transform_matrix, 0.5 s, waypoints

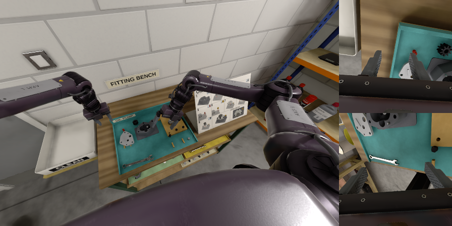R 440 -80 959, -18 55 -81, -3 -83 -56, 110. L 587 234 929, 0 0 -100, 19 -98 0, 52. Base. Camera 129 -22 1487, 58 -18 -79, -29 -96 0
right matrix: 0.983 -0.026 -0.181 0.440 0.080 -0.829 0.554 -0.080 -0.165 -0.559 -0.813 0.959; gripper: 0.110
left matrix: 0.982 0.189 0.003 0.587 0.189 -0.982 -0.004 0.234 0.003 0.004 -1.000 0.929; gripper: 0.052
base: 0.000 0.000 0.000

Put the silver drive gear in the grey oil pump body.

right matrix: 0.969 0.189 -0.159 0.467 0.229 -0.929 0.290 -0.069 -0.093 -0.318 -0.944 0.946
left matrix: 0.982 0.189 0.004 0.587 0.189 -0.982 -0.004 0.234 0.003 0.004 -1.000 0.929
